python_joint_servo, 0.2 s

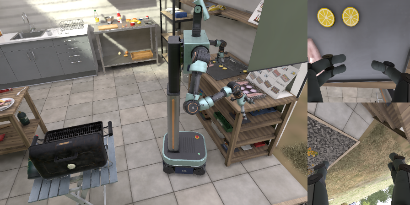R joints -19 33 136 19 -78 -33, 428 -295 962, 57 0 -82, 46 83 32, 126, tips 0 -75 146, 12 74 147, -12 74 147. L joints -3 64 74 66 -81 95, 388 632 892, 0 0 -100, 33 -94 0, 48, tips 0 33 130, 12 -32 131, -12 -32 131. Torso joints 784. Base. Camera -89 -1464 1870, -11 80 -58, 99 10 -6
right.servo_j([-0.337, 0.568, 2.377, 0.327, -1.360, -0.568])
right.gripper.move(0.126)
right.move_thumb(0.000, -0.075, 0.146)
right.move_index(0.012, 0.074, 0.147)
right.move_middle(-0.012, 0.074, 0.147)
left.servo_j([-0.044, 1.117, 1.297, 1.143, -1.405, 1.664])
left.gripper.move(0.048)
left.move_thumb(0.000, 0.033, 0.130)
left.move_index(0.012, -0.032, 0.131)
left.move_middle(-0.012, -0.032, 0.131)
torso.move(0.784)
base.move(0.000, 0.000, 0.000)

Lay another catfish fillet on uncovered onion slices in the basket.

right.servo_j([-0.338, 0.576, 2.373, 0.333, -1.354, -0.563])
left.servo_j([-0.044, 1.117, 1.303, 1.141, -1.407, 1.669])
left.gripper.move(0.049)
left.move_middle(-0.012, -0.033, 0.131)
base.move(-0.020, 0.046, 0.029)
